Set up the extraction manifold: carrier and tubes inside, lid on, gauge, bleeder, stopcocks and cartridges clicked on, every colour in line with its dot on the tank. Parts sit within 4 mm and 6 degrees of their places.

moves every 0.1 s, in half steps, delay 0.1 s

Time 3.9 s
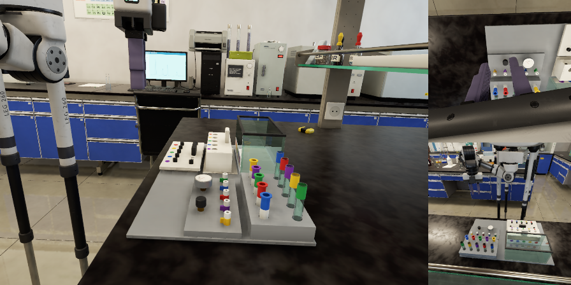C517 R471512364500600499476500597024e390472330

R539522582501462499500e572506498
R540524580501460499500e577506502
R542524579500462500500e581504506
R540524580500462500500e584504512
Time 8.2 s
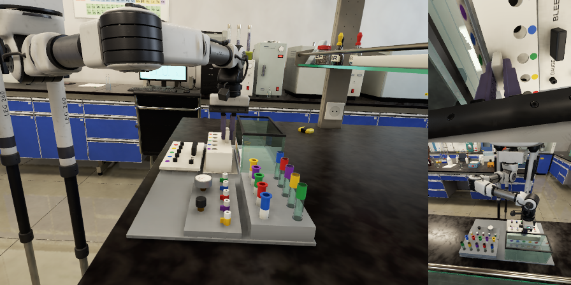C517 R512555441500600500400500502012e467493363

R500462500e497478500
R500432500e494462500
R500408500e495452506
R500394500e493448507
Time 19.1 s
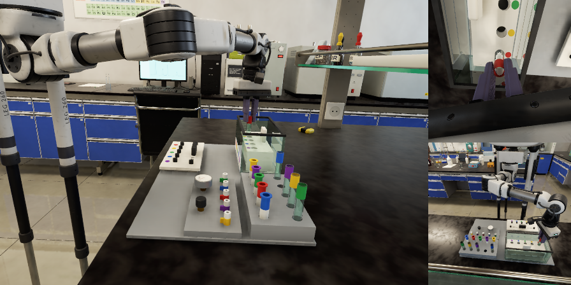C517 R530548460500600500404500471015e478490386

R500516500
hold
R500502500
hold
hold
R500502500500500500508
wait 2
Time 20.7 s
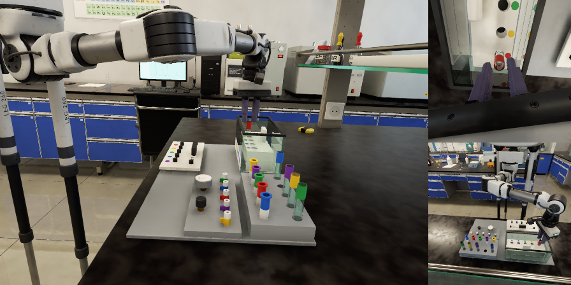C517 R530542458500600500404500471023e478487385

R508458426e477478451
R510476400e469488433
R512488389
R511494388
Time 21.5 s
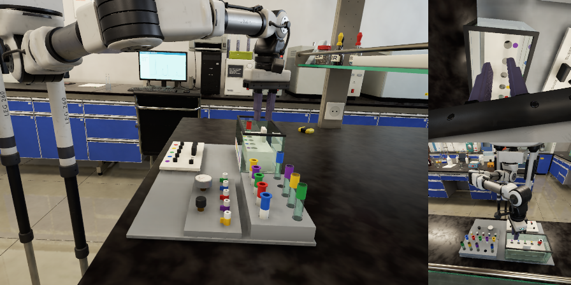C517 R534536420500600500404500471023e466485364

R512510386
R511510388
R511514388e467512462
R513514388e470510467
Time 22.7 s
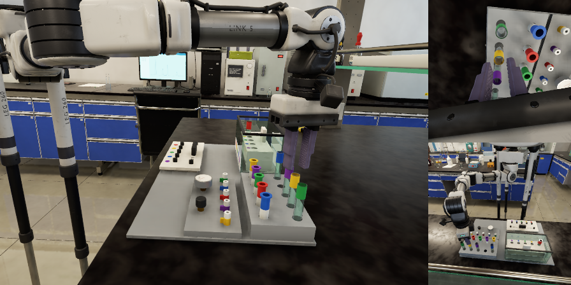C517 R539545362499600500404500471023e451492346

hold
R500500500
R500504500
R501522499
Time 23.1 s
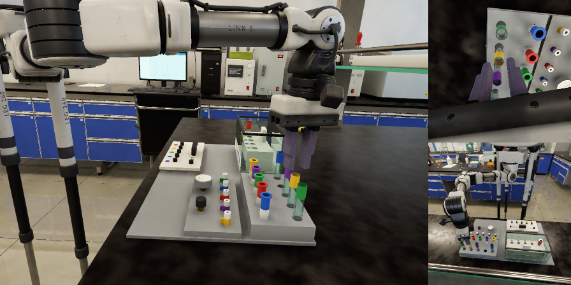C517 R539545363500600500404500471023e451492346

R503540500
R501542501
R501530501
R500514500
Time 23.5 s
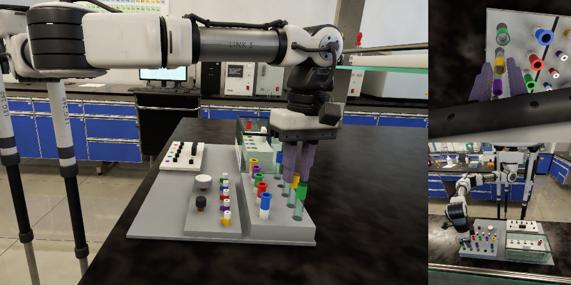C517 R539552363499600500404500471023e451496346

hold
hold
R500500500500500500490
hold
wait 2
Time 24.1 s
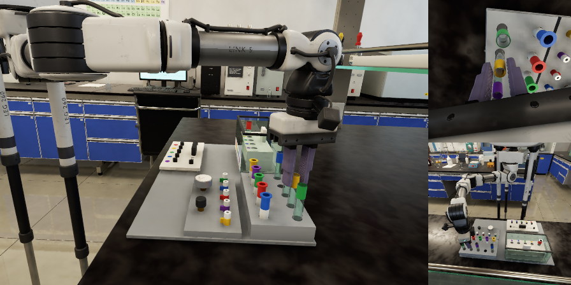C517 R539553363500600500404500471018e451496345

hold
hold
R500498500500500500497
R500482500e497486500
R500462500e500474503
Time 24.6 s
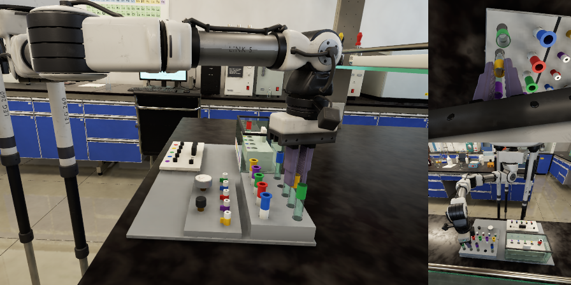C517 R539552363500600500404500471015e451495346

R499432499e499462504
R500410500e500456508
R500396503e500450511
R499398513e506450517
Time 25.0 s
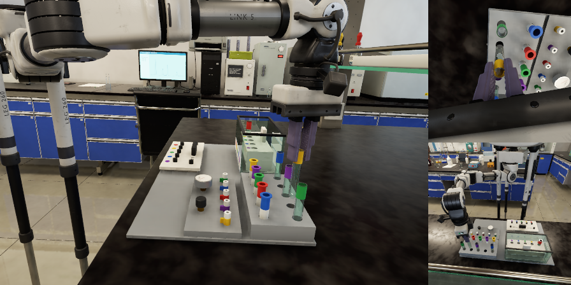C517 R539535363500600500404500471015e451487347

R496412537e505454518
R493430567
R489452593
R489470604
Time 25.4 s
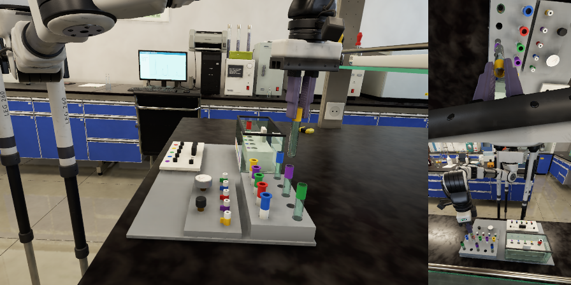C517 R538520375500600500404500471015e453479351

R486484610e517484523
R486492610e521484527
R486498610e524490530
R487504612e527494533
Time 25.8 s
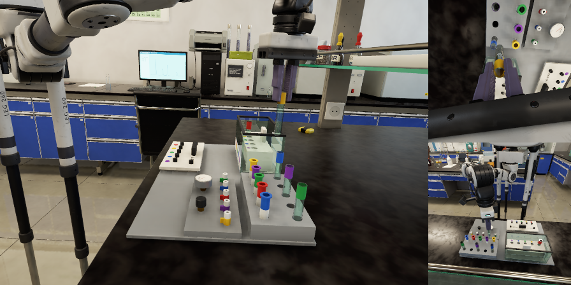C517 R535518397500600500404500471015e457476356

R487510612
R486512610
R486518610e534504542
R488520608e533502547
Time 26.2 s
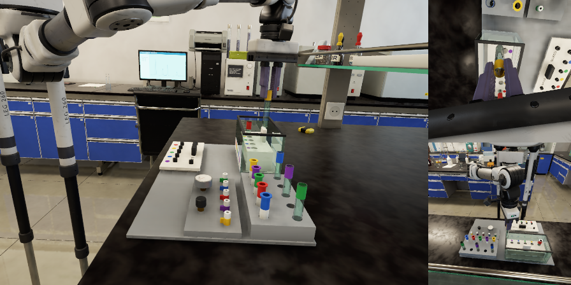C517 R533520419500600500404500471015e464476364

R488526608e535504551
R488530605e536508555
R489538601e533514552
R490542588e529520545
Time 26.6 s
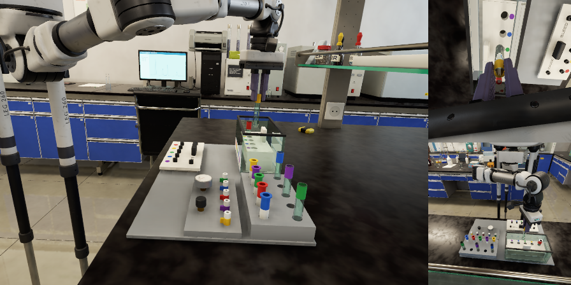C517 R531526441500600500404500471015e471478375

R493542564e521520533
R496538537e512518516
R498524514
R499508504
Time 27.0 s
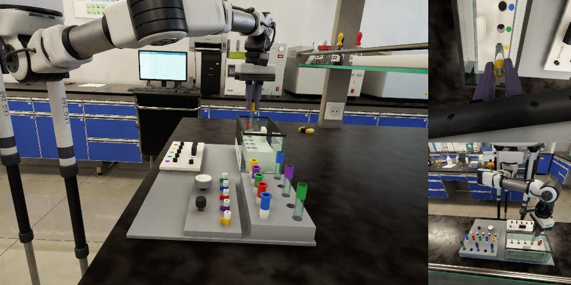C517 R530534450500600500404500471015e474481380

hold
R500500500
hold
R500504500
R500508500
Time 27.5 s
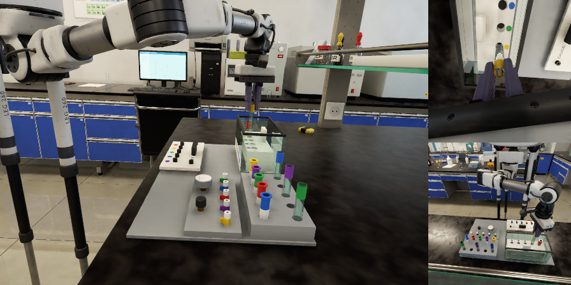C517 R530534450500600500404500471015e474481380

R501520501
R501530501
R500546500
R500560500e501524493
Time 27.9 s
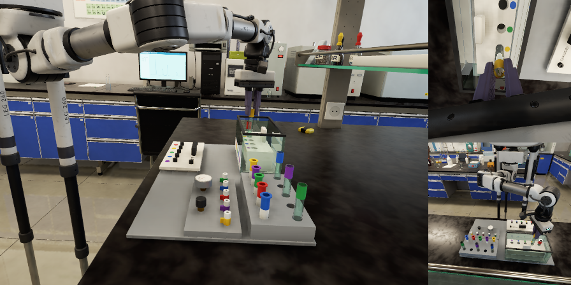C517 R530538450500600500404500471015e475484380

R499560499
R500546500
R500526500
R500512500
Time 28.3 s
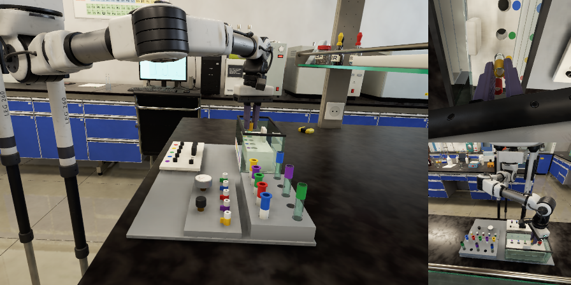C517 R530549450500600500404500471015e475489379

hold
hold
R500502500500500500508
hold
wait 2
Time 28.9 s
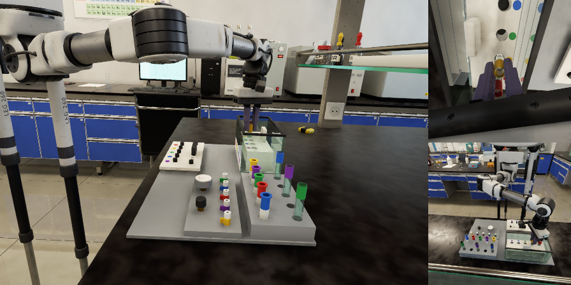C517 R530550450500600500404500471022e475489379

hold
hold
R500488500
R500472500
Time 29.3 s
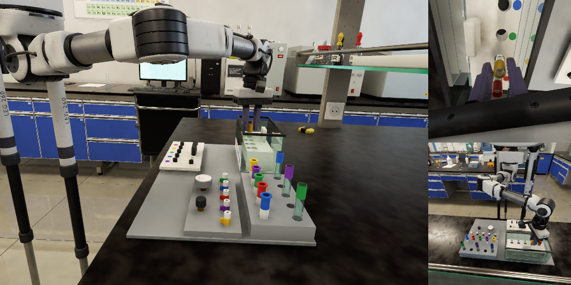C517 R530549450500600500404500471023e475489379

R501454493
R502442483e490470491
R505446456e482468475
R508458426e473476456
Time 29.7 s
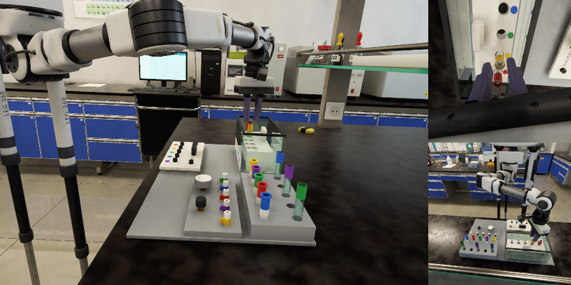C517 R530539446500600500404500471023e473484377

R511476399e465488441
R511486388e460500434
R510496385e462506438
R512500386e461506442
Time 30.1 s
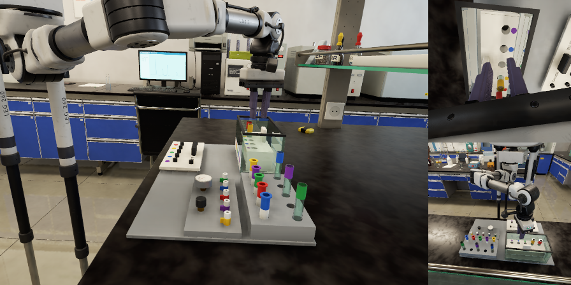C517 R532535425500600500404500471023e466483364

R512504386e461504448
R512506386e464506453
R512508386e466510458
R512510386e467510462
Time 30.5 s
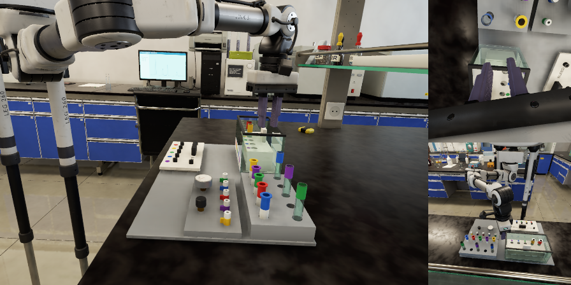C517 R534536405500600500404500471023e460484356

R512512386e469510466
R512512386e470508470
R512514386e475512474
R511516388e479512478
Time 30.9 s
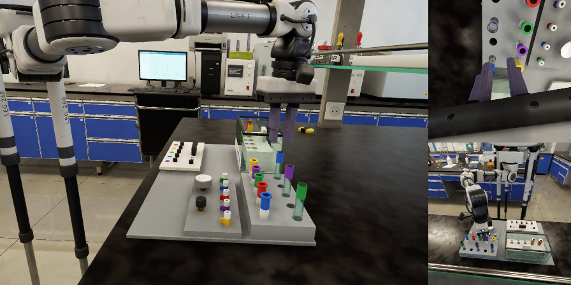C517 R536539378500600501404500471023e452487348

R511518391e479514481
R511520393e488516486
R510520409e494516492
R508518432e496508496
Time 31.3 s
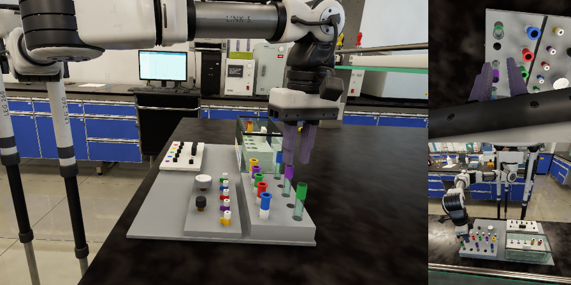C517 R538543357499600501404500471023e449490345

R504514460
R502506483
hold
hold
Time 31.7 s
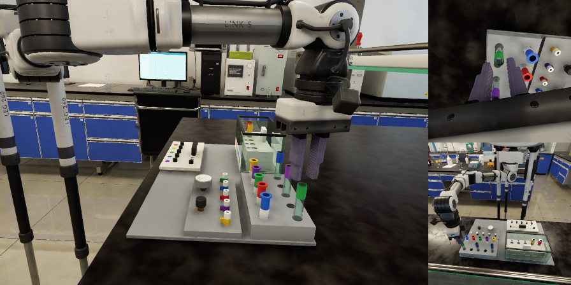C517 R538545352500600500404500471023e449491345

hold
R500522500
R500542500
R500546500
R500530500
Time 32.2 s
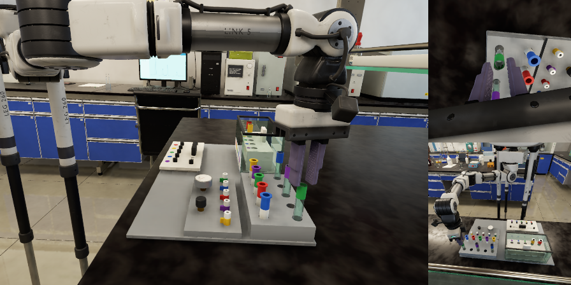C517 R538550352500600500404500471023e449494344

R499514501
hold
hold
R501500499500500500490
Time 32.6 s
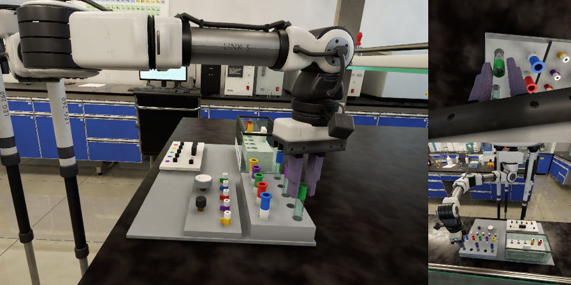C517 R538553352500600500404500471023e449495344

hold
R500500500
hold
hold
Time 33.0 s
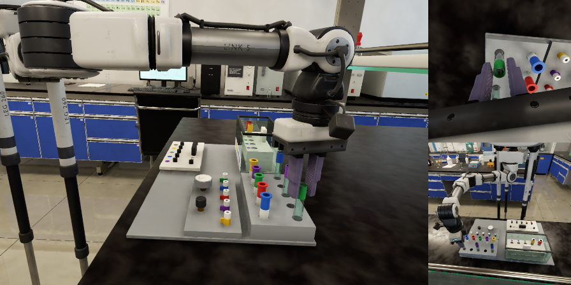C517 R538553352500600500404500471015e449495344

hold
R500496500
R500480500500500500497
R500456500
R500426503e502458507
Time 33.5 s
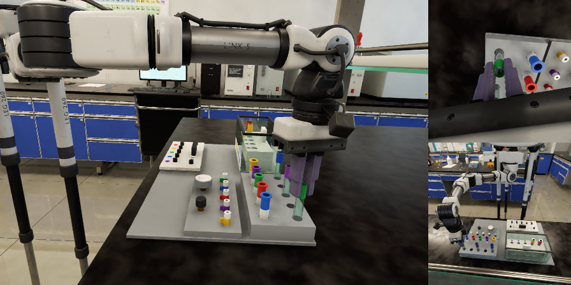C517 R538550352500600500404500471015e449493344

R499404507e503446511
R497400533e503446514
R491412563e503454514
R490430591e506462517
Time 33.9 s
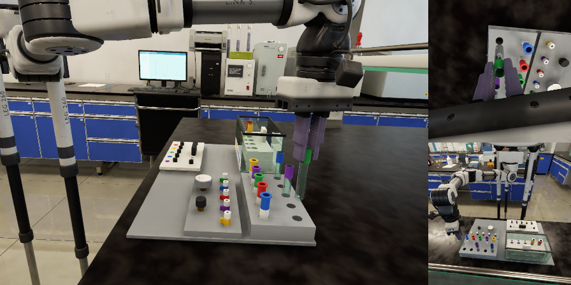C517 R538534354500600500404500471014e449485346

R489444604e509466519
R487460612e515476522
R487468615e518478525
R485478617e524486527
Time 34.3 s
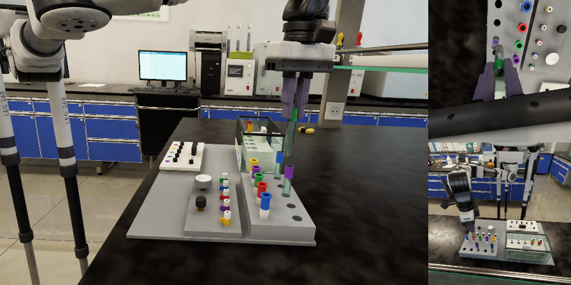C517 R536521377500600500404500471014e452477351

R487482618e525484531
R487488618e530488535
R487492618e531488540
R485500620e534494542
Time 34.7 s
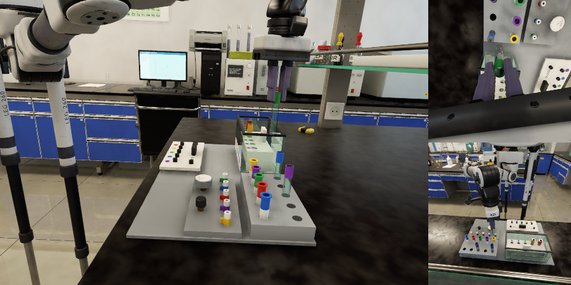C517 R534518401500600500404500471014e458475358

R485508620e536496547
R487516618e538500551
R487526615e536506549
R489542604e535516545
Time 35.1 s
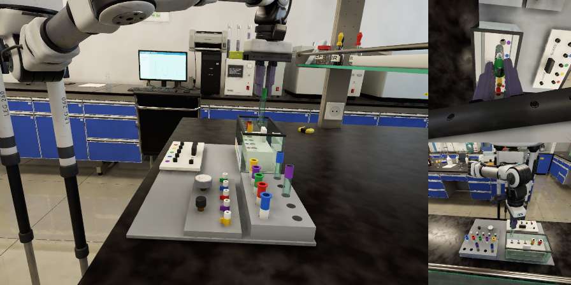C517 R531520426500600500404500471014e466474368

R491558587e531522540
R495562553e521526522
R497554521e510526504
R497532503e503514497
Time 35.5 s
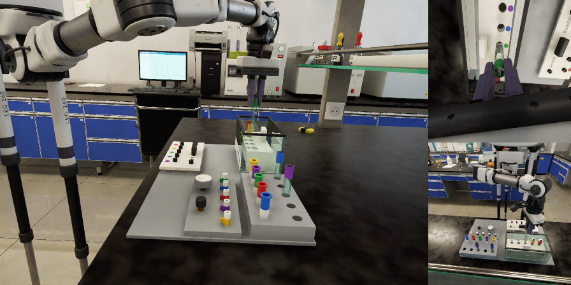C517 R530531440500600500404500471014e470479373

R500512500e500506497
hold
hold
hold
R500506500
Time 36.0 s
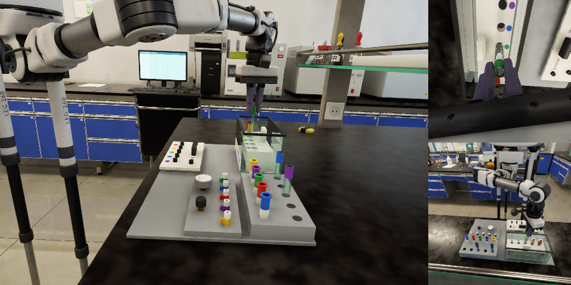C517 R530534441500600500404500471014e470480373

R500514500
R500526500
R500536500
R500552500
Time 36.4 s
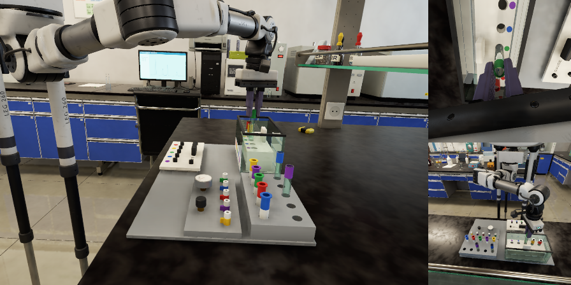C517 R530538441500600500404500471014e471482373

R501564501e504528496
R500556500e504522498
R499538501e503514500
hold
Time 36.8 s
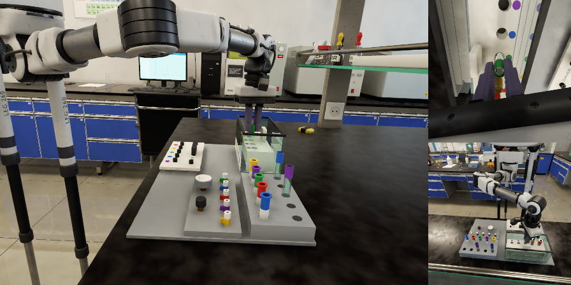C517 R530549441500600500404500471014e472487372

R500504500
hold
hold
R500500500500500500508
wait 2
